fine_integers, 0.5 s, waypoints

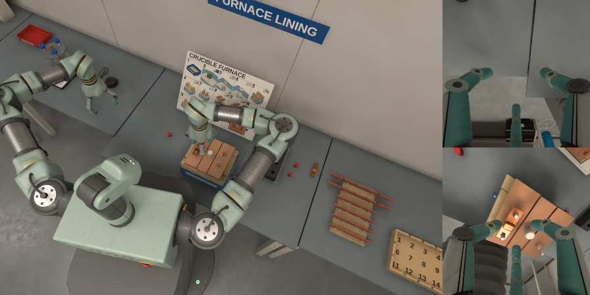R 402 -118 969, -2 -6 -100, -25 -97 6, 56, tips 0 -37 147, 31 18 147, -31 18 147. L 525 357 941, 0 0 -100, 29 -96 0, 90, tips 0 54 147, 46 -27 147, -46 -27 147. Base. Camera -88 -235 1953, 45 4 -89, 19 -98 6
40247,-11791,96880,30558,-3866,-202,5621,0,-3662,14665,3134,1820,14690,-3054,1800,14683,52466,35736,94093,-31066,-4603,-8,9029,0,5365,14691,4560,-2678,14676,-4578,-2654,14661,0,0,0

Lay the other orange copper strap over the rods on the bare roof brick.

42541,-25341,99552,28235,-12767,-341,5646,0,-3617,14669,3185,1869,14678,-3127,1849,14667,52440,35663,94136,-31060,-4605,-11,9057,0,5429,14687,4568,-2692,14665,-4585,-2667,14651,-1,7,2
